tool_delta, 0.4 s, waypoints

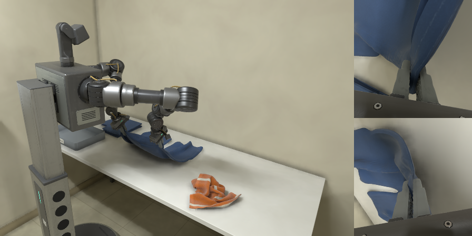R -68 686 1329, 14 91 39, -51 41 -76, 3. L -321 716 1550, 32 91 27, -51 41 -75, 11. Base. Camera 850, 1 36 93, 100 -4 0

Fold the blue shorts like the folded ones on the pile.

R501532509496500501497 L499530508496499500495 B500500500
